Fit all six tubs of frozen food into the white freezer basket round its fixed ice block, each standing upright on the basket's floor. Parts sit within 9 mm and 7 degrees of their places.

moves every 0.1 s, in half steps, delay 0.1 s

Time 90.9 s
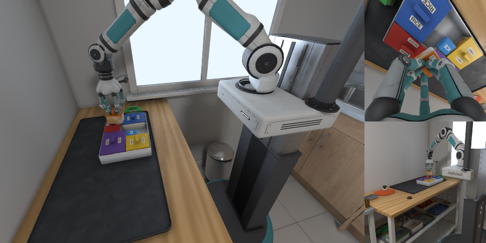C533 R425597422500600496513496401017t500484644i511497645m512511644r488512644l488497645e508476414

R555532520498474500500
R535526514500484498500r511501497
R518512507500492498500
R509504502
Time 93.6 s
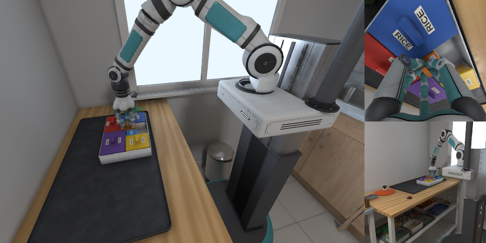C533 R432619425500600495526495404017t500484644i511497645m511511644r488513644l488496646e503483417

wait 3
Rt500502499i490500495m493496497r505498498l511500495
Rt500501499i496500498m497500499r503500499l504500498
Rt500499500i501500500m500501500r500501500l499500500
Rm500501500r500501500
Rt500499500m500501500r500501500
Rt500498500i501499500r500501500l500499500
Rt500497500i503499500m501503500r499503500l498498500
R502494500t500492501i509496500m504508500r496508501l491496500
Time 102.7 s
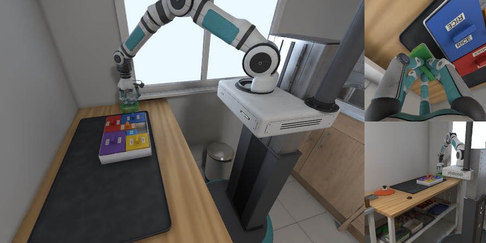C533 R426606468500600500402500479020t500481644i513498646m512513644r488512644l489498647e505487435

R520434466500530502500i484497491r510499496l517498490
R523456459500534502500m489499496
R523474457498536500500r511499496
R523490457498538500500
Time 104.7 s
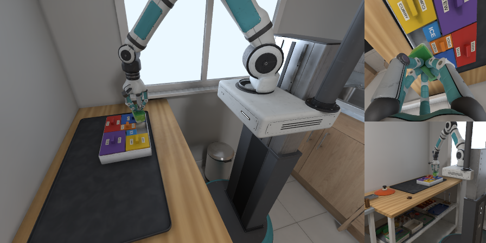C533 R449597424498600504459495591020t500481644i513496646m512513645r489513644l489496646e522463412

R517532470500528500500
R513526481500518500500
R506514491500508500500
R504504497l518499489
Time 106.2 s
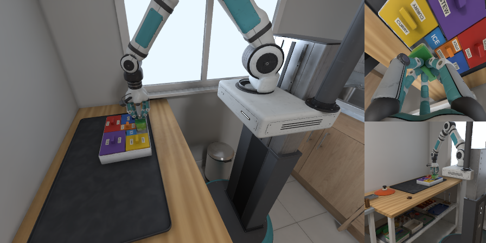C533 R451603419498600505473495596020t500481645i513496646m512513645r489513644l489496646e520464410

R502498500498500500500
R504500501496500501500
R504502501496498501500
R502502502
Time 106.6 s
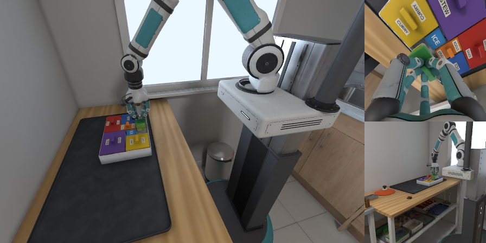C533 R452604419498600503472497596020t500481645i513496646m512513645r489513644l489496646e520464411

R502506502498500500500
R502510500
R502516500
R502518500i483498491
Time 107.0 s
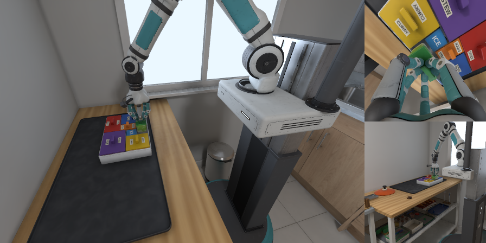C533 R451607419498600502472498596020t500481645i513496646m512513645r489513644l489496646e518466411

R502524502
R502526502
R502528502
R502526500
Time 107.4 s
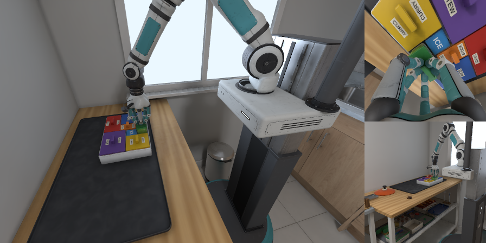C533 R452613419498600502472498596020t500481645i513496646m512513645r489513644l489496646e514469412

R502522500
R502518502l518500489
R500512502
R502508502
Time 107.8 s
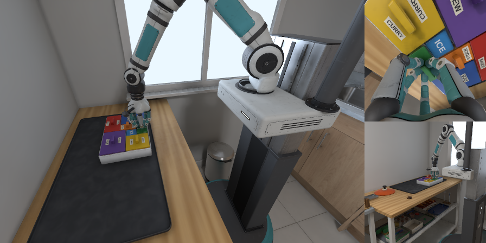C533 R451618419498600502472498596020t500481645i513496646m513513645r489513644l489496646e511472412

hold
R502498500
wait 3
Rt500502499i491499496m495499498r505499498l510500495
Rt500499500i499500500m500499500r500499500l501500500
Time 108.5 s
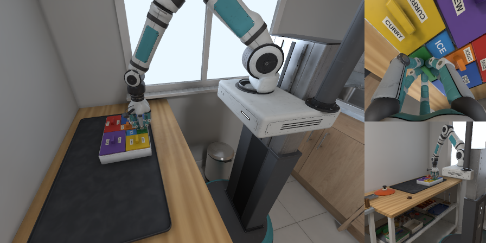C533 R451618419498600502472498596020t500481645i513496646m513513645r489513644l489496646e511472412

R502496502i501500500m500501500r500501500l499500500
Rt500499500m500501500r500501500
Rt500499500i500499499m500502500r500502500l500499499
Ri501499499l499499499
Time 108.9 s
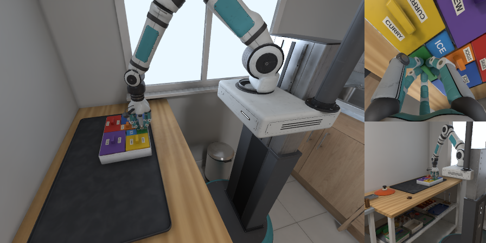C533 R451618419498600502472497596024t500480645i515496647m515514645r487514645l487496647e511472412

Rt500495500i505498499m502505500r498505500l495498499
R502496500t500490501i513496499m504511500r494511501l488496500
R502490500t500487501i517494500m507515500r493513501l483494500
R502474502t500486502i516495501m507513501r492513502l482494501
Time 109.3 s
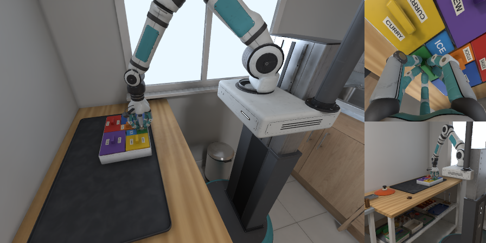C533 R451617419498600502472497596043t500470646i525492646m518523645r483523645l478493646e512471412

R502452502t500487501i514495501m507510501r493511501l484495501
R502426502m504506501
R504404501500500502500t500496500m502503501r498503500l494498500
R506394501501500508500t500501500
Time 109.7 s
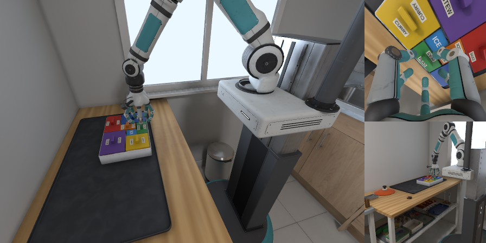C533 R452602419497600502472497596066t500458647i538487647m524533647r476533646l463488647e521463411

R510394500501500516500i501500500
R516408499500500524500t500501500
R520432498502500530500
R520458498502500534500
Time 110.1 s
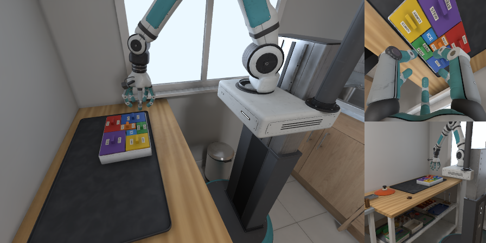C533 R454583419480598503473491596066t500459647i539487647m524533647r476533646l461487647e541452409

R518480499502500534500
R514494501501500526500
R511500502501500516500
R504500501500500510500
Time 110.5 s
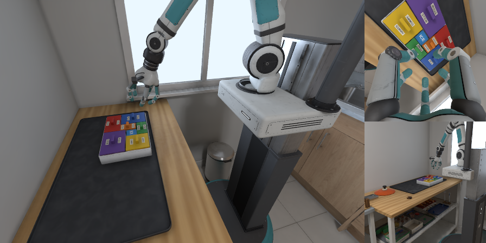C533 R456580419461592505476485596066t500459647i539487647m524533647r476533646l461487647e550449408

hold
hold
hold
hold
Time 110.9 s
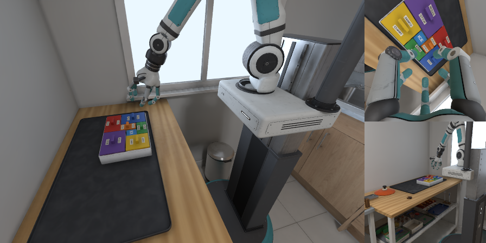C533 R456581418459591505476484596066t500459647i539487647m524533647r476533646l461487647e551449408

hold
hold
hold
hold
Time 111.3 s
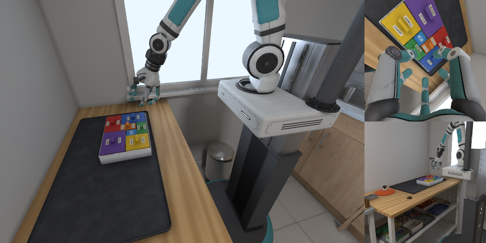C533 R456581418459591505476484596066t500459647i539487647m524533647r476533646l461487647e551449408

hold
hold
hold
hold
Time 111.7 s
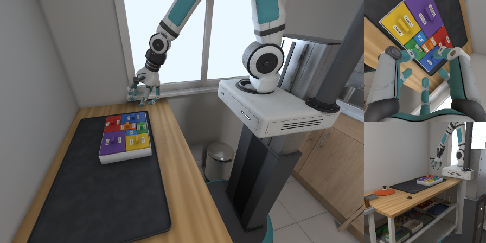C533 R456581418459591505476484596066t500459647i539487647m524533647r476533646l461487647e551449408

done
